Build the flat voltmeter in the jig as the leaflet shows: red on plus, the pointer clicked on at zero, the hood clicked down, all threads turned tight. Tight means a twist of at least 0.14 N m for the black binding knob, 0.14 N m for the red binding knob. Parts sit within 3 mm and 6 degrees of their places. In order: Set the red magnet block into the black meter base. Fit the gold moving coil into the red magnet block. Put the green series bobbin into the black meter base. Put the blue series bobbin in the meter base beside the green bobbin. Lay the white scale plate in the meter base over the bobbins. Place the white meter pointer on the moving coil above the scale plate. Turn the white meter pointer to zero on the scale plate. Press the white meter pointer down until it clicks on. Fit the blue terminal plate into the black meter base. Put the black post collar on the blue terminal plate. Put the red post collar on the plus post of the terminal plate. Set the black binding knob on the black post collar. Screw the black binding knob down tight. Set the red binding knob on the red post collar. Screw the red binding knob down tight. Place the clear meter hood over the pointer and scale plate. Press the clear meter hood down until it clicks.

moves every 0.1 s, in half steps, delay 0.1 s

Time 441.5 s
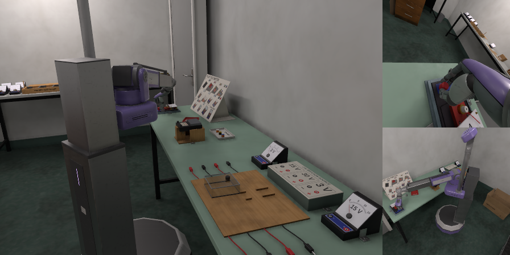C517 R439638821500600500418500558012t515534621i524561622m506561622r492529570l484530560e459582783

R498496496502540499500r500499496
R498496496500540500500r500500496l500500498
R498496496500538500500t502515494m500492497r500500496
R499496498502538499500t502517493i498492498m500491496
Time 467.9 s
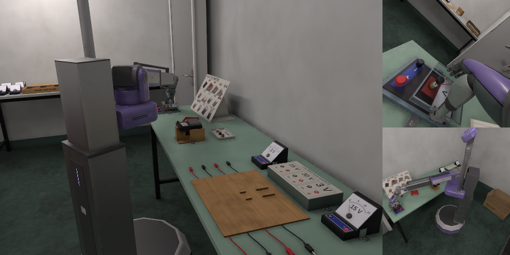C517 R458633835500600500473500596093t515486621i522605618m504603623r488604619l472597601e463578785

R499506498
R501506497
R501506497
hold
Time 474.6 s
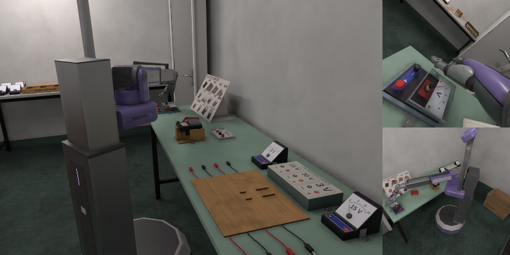C517 R458624835500600500474500596035t570593579i526639594m504647601r483639595l462617585e463571785

Rt492505499i497489511m500493506r500499501
Rt494486510i491461527m499462521r501477517l500492507
Rt485471514i491431527m500413512r504430520l504463519
Rt473460507i495426513m502404484r507406495l514430506
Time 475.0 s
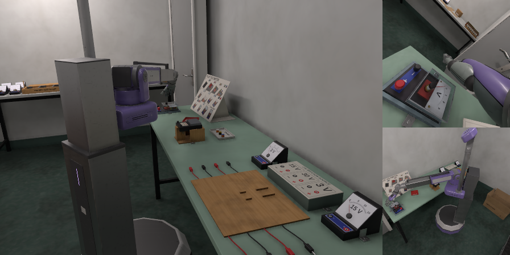C517 R458624835500600500474500596002t555587586i518603619m503606622r484613613l462606594e463571785

Rt467459495i499451501r507419466l517428482
Ri501478497m502473476l508451470
Rt486485494i500495499
Rt495494498i500497499m500495492r501496492l505496491
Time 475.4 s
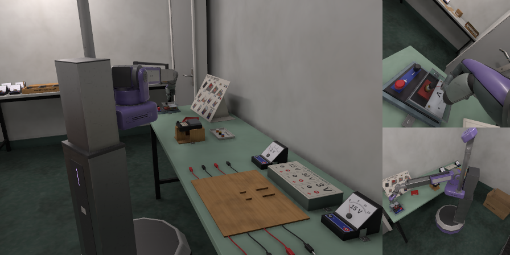C517 R458624835500600500474500596000t524548581i517554621m506540593r491533581l478533575e463571785

R501500497t498498499i500499500l503499496
R505508496t499498499i501496499m500498497
R508518494t499499499m500499498
R508524494
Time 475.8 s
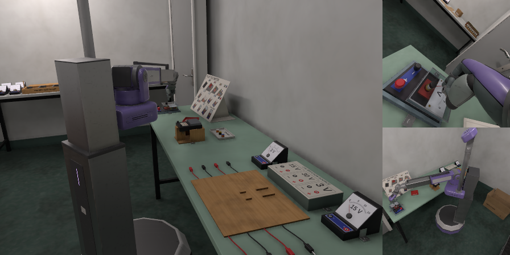C517 R459627835500600500474500596000t522545580i518551620m506537589r492531578l481532571e464573785

R506526495
R503520497
R501514497
R501508497
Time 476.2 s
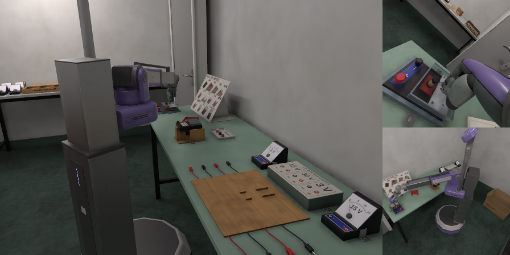C517 R460631835500600500474500596000t522545580i518549619m506536588r492531578l481532571e464576784

R501512497
R501516497
R503520497i499501500
R502522495
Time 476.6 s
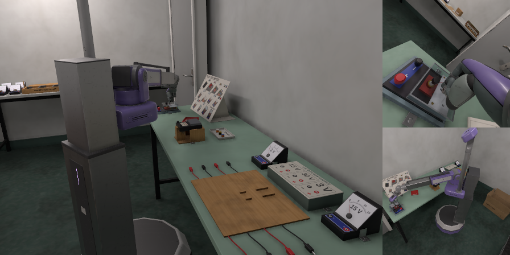C517 R460631835500600501474499597000t522545580i518548619m506536588r492531578l481532571e464577785

R502522495497500499500i499503501
hold
Ri499503501
hold
Ri499504501
hold
R503516497
R503508497i499504501
R502492495
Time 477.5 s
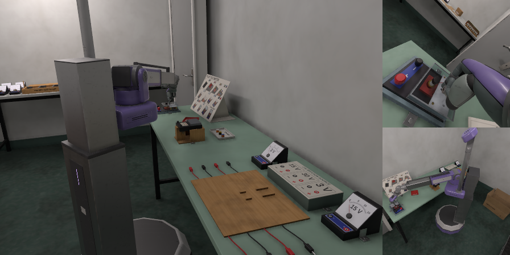C517 R460631835500600500474499597000t522545580i518549619m506536588r492531578l481532571e464577785

R502472495i499504501
R501446497
R499436498i500499500
R499444498i500498499
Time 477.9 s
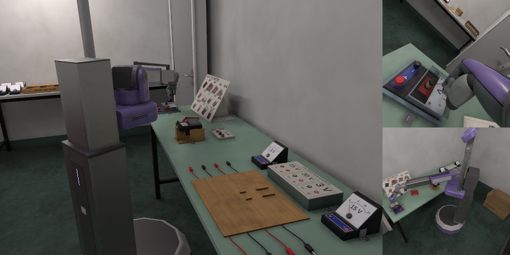C517 R460623835500600500474500597000t522545580i517552620m506536588r492531578l481532571e464569784

R500462496
R501478497
Ri500499500
hold
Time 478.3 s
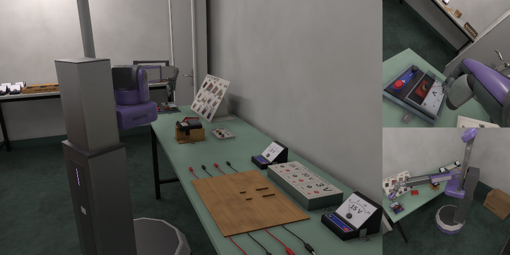C517 R460618835500600500474500597000t522545580i518550619m506536588r492531578l481532571e464565784

hold
hold
hold
R498492490
R496484482
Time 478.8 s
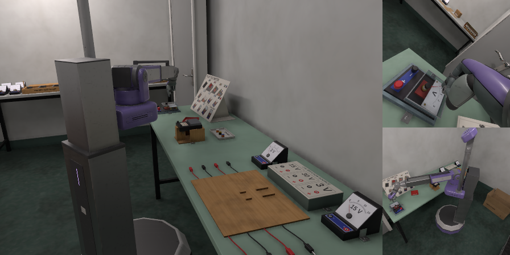C517 R460618834500600500474500597000t522545580i518550619m506536588r492531578l481532571e464565784

R495472469
R494462457
R491450445
R489442437
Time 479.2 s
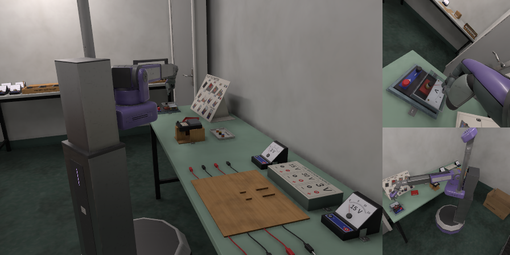C517 R458611826500600500474500597000t522545580i518550619m506536588r492531578l481532571e463559776

R490446439
R490454449
R493468464
R496480476
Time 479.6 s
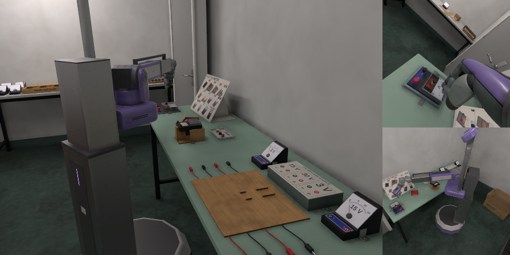C517 R456602816500600500474500597000t522545580i518550619m506536588r492531578l481532571e461551766

R499488487
hold
hold
hold
hold
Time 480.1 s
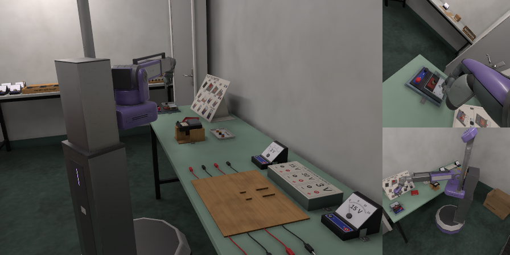C517 R456600815500600500474500597000t522545580i518550619m506536588r492531578l481532571e460550764

R501498497i500501500
Rt499501504i499508502m500502503r500501501
Rt497490526i499525504m499509516r499505515l499501505
Rt495466540i500542502m498534532r497524536l497509521
Rt495448535i501540499m500556531r495550542l492540534
Rt497457517i503529496m501551518r496561527l490560524
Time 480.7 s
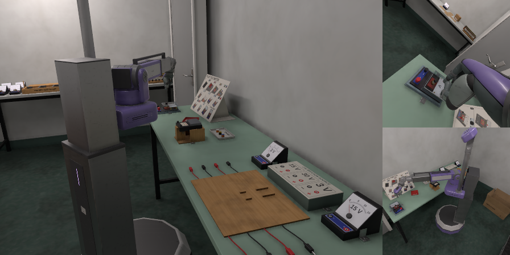C517 R456601815500600500474500597027t518527613i517581623m506556613r489543604l481537585e460550765

Rm499535504r499551507l495558505
Rt499489499i502507498r501528497l501534494
Ri502503499m499509499r501512497l501513494
Rl501505497
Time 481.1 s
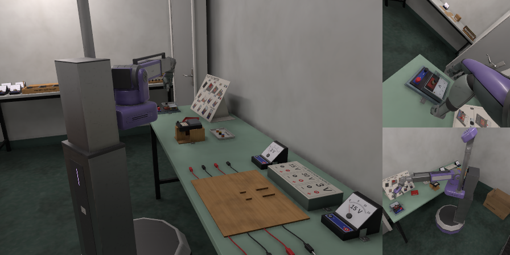C517 R456601815500600500474500597093t515492622i520602619m505601623r487603621l471598600e460550765

Rt500499500r500503499
hold
Rr500500499
Rr500499500
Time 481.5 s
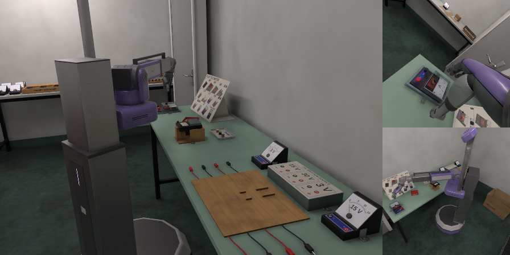C517 R456601815500600500474500597093t515490622i521603619m504605623r488606619l472602598e460550765

hold
hold
hold
hold
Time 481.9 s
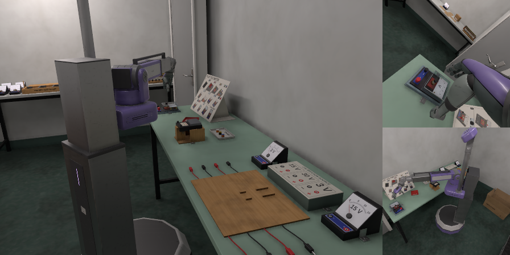C517 R456601815500600500474500597093t515490622i521603619m504605623r488605619l472602598e460550765

hold
hold
hold
hold
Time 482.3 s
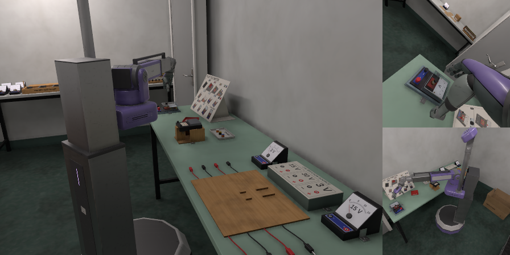C517 R456601815500600500474500597093t515490622i521603619m504605623r488605619l472602598e460550765

done
